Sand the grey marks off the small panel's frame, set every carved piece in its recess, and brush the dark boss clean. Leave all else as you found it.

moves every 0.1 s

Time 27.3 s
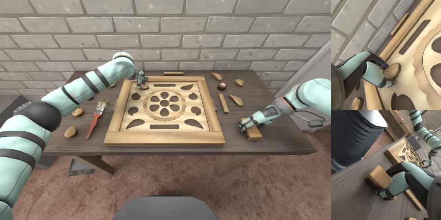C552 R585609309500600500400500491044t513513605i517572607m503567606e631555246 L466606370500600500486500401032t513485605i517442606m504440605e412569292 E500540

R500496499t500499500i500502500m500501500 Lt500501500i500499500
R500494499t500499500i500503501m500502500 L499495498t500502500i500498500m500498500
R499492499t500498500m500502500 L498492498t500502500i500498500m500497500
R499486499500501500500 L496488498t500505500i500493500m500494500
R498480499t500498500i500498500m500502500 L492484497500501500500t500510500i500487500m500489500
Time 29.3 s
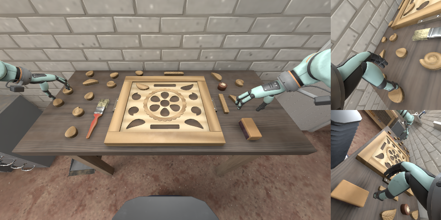C552 R576588319500600500402501519055t513506605i517573605m503573605e629549252 L375597347501600501454501411057t512496605i518427606m503426605e371560255 E500540

R497497503501503500500 L466515491500504500500
R498498501 L478514494
R499498500 L488512496499501501500
L496508497
L500504499
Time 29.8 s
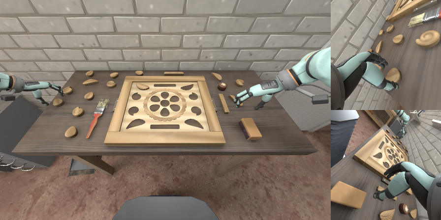C552 R575587320501600500402500521055t513506605i517573605m503573605e629549252 L366605344501600500451500413057t512496605i518427606m503426605e372563255 E500540

L501501499
hold
hold
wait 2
R501499499 L501498499
R502499499 L502498499
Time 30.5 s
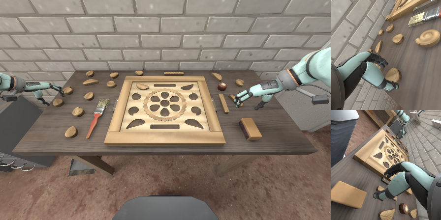C552 R575587320500600500402500521055t513506605i517573605m503573605e629549252 L367605345500600500451500413057t512496605i518427606m503426605e372564256 E500540

L502498499
hold
hold
L500503499501504500500t500496500i500503500m500505500
L500508499501508500500
L501509500500507500500t500496500i500503500m500505500
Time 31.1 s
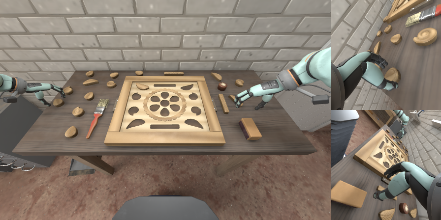C552 R575587320501600500402500521055t513506605i517573605m503573605e629549252 L367607345500600500445501416052t513493605i518429606m503429606e373565257 E500540

L501508500500505500500t500496500i500504500m500505500
L501506499t500496500m500505500
L500503498t500496500i500504500m500505500
L500500498500500501500t500496500i500505500m500506500
Lt500496500i500505500m500506500
